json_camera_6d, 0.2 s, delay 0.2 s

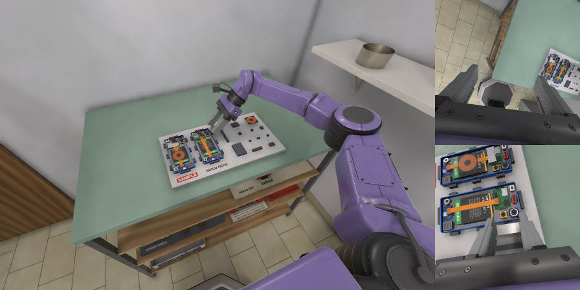R -15 -72 715, -59 69 42, -36 -69 63, 40. L -485 -64 253, 6 39 92, 82 -54 18, 94. Base. Head -22 48. Camera 529, 0 -67 -74
{"right": {"position": [-0.015, -0.072, 0.715], "rotation": [-0.721, -0.220, -0.657, -0.358, -0.693, 0.625], "gripper": 0.040}, "left": {"position": [-0.485, -0.064, 0.253], "rotation": [-0.565, -0.745, 0.355, 0.823, -0.540, 0.177], "gripper": 0.094}, "base": [0.000, 0.000, 0.000], "head": [-0.384, 0.836]}

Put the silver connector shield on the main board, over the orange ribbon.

{"right": {"position": [-0.028, -0.070, 0.706], "rotation": [-0.767, -0.408, -0.495, -0.036, -0.744, 0.668], "gripper": 0.037}, "left": {"position": [-0.485, -0.064, 0.253], "rotation": [-0.564, -0.745, 0.355, 0.823, -0.539, 0.177], "gripper": 0.094}, "base": [0.000, 0.000, 0.000], "head": [-0.383, 0.836]}
